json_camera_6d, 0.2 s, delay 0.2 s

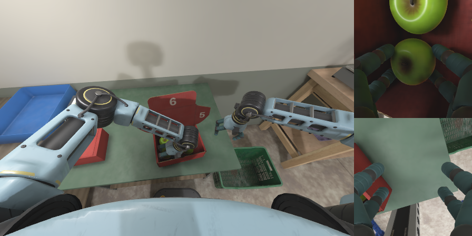R 235 69 568, -2 50 86, 96 25 -13, 70, tips 18 -43 131, 19 43 131, -19 43 131, -19 -43 131. L -51 177 602, -44 48 76, 88 7 46, 44, tips 19 30 131, 19 -30 131, -19 -30 131, -19 28 131. Base. Head 0 55. Camera 639, 0 -57 -82
{"right": {"position": [0.235, 0.069, 0.568], "rotation": [0.282, -0.826, 0.488, 0.959, 0.253, -0.126], "gripper": 0.070, "thumb": [0.018, -0.043, 0.131], "index": [0.019, 0.043, 0.131], "middle": [-0.019, 0.043, 0.131], "ring": [-0.019, -0.043, 0.131]}, "left": {"position": [-0.051, 0.177, 0.602], "rotation": [-0.167, -0.874, 0.456, 0.885, 0.072, 0.461], "gripper": 0.044, "thumb": [0.019, 0.030, 0.131], "index": [0.019, -0.030, 0.131], "middle": [-0.019, -0.030, 0.131], "ring": [-0.019, 0.028, 0.131]}, "base": [0.000, 0.000, 0.000], "head": [-0.002, 0.958]}

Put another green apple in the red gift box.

{"right": {"position": [0.235, 0.069, 0.568], "rotation": [0.282, -0.826, 0.488, 0.959, 0.252, -0.127], "gripper": 0.070, "thumb": [0.018, -0.044, 0.131], "index": [0.019, 0.043, 0.131], "middle": [-0.019, 0.043, 0.131], "ring": [-0.019, -0.043, 0.131]}, "left": {"position": [-0.051, 0.177, 0.602], "rotation": [-0.167, -0.874, 0.456, 0.885, 0.072, 0.461], "gripper": 0.048, "thumb": [0.019, 0.032, 0.131], "index": [0.019, -0.032, 0.131], "middle": [-0.019, -0.032, 0.131], "ring": [-0.019, 0.030, 0.131]}, "base": [0.000, 0.000, 0.000], "head": [-0.003, 0.958]}
